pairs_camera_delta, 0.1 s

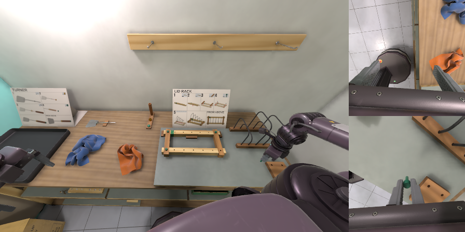R 483 224 622, 1 71 70, 77 -45 45, 14. L -436 205 353, 0 71 70, 17 -69 70, 110. Base. Camera 720, 0 -71 -70

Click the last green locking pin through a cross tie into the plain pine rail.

R: position x=-55 y=-16 z=+17 rotation rx=+0.0 ry=-0.1 rz=+0.1 grip=-14 | L: position x=+0 y=+0 z=+0
